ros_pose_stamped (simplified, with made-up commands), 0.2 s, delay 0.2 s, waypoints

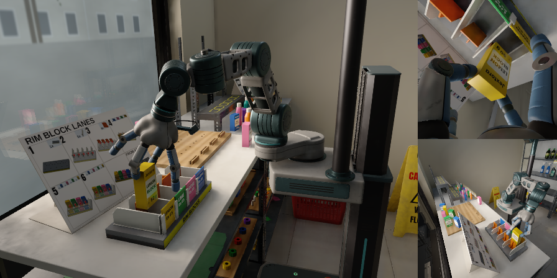R 436 513 1060, 42 -1 -91, 3 100 0, 52, tips 0 -35 156, 98 0 156, 0 36 157, -98 0 155. Base. Camera 5 1202 1395, 32 -89 -31, -94 -33 -4
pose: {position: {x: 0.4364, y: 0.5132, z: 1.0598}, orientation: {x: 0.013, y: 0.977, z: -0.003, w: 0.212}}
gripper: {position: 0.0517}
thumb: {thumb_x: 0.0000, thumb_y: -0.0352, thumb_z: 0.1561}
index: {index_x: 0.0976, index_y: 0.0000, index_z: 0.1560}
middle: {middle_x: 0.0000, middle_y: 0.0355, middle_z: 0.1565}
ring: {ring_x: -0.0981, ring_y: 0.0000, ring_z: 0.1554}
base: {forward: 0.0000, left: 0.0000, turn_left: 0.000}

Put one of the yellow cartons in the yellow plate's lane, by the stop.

pose: {position: {x: 0.4354, y: 0.5141, z: 1.0078}, orientation: {x: 0.008, y: 0.976, z: -0.003, w: 0.218}}
gripper: {position: 0.0363}
thumb: {thumb_x: 0.0000, thumb_y: -0.0180, thumb_z: 0.1500}
index: {index_x: 0.0975, index_y: 0.0000, index_z: 0.1560}
middle: {middle_x: 0.0000, middle_y: 0.0056, middle_z: 0.1435}
ring: {ring_x: -0.0982, ring_y: 0.0000, ring_z: 0.1554}
base: {forward: 0.0001, left: 0.0000, turn_left: -0.001}
